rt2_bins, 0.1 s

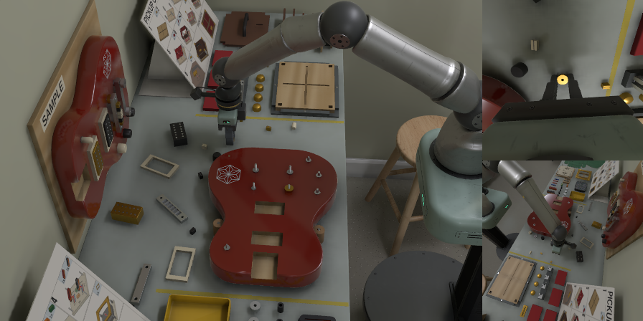R 635 -111 12, -1 0 -100, 0 -100 0, 20. Base. Camera 457 1173 1207, 8 -70 -70, -100 -10 -2

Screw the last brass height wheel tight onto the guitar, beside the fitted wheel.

0 128 129 139 128 128 132 255 128 128 128
